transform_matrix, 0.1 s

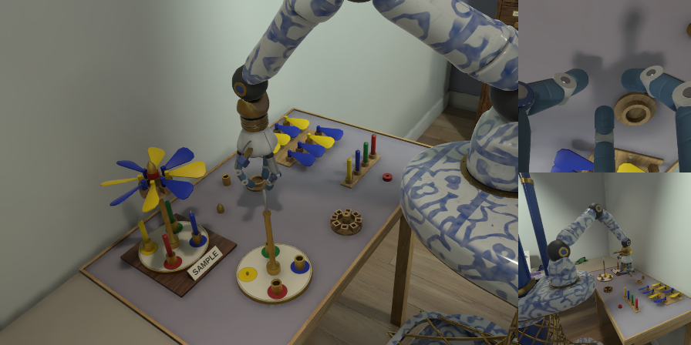R 511 212 85, 0 1 -100, 100 -4 0, 32, tips 0 -24 147, 21 12 146, -21 12 146. Base. Camera -174 790 761, 62 -52 -59, -69 -71 -10
matrix: 0.042 0.999 -0.002 0.511 0.999 -0.042 0.009 0.212 0.009 -0.002 -1.000 0.085; gripper: 0.032; thumb: 0.000 -0.024 0.147; index: 0.021 0.012 0.146; middle: -0.021 0.012 0.146
base: 0.000 0.000 0.000

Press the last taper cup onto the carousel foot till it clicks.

matrix: 0.231 0.973 -0.002 0.576 0.973 -0.231 0.004 0.212 0.004 -0.003 -1.000 0.075; middle: -0.021 0.011 0.146
